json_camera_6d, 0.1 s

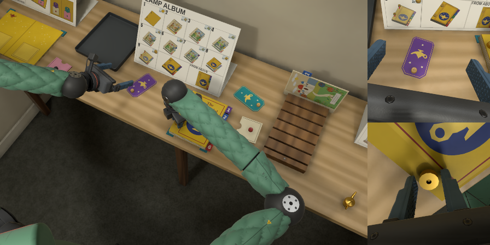R -25 -5 1305, 3 47 88, 50 76 -42, 33. L -242 -179 1245, 57 -27 77, 74 59 -33, 110. Base. Camera 1193, -3 -46 -89
{"right": {"position": [-0.025, -0.005, 1.305], "rotation": [0.865, -0.454, 0.211, 0.500, 0.760, -0.415], "gripper": 0.033}, "left": {"position": [-0.242, -0.179, 1.245], "rotation": [0.365, -0.759, -0.539, 0.735, 0.590, -0.333], "gripper": 0.110}, "base": [0.000, 0.000, 0.000]}

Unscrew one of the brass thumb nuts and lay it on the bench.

{"right": {"position": [-0.026, -0.005, 1.305], "rotation": [0.999, -0.036, -0.012, 0.027, 0.884, -0.466], "gripper": 0.000}, "left": {"position": [-0.242, -0.179, 1.245], "rotation": [0.365, -0.759, -0.539, 0.736, 0.590, -0.333], "gripper": 0.110}, "base": [0.000, 0.000, 0.000]}
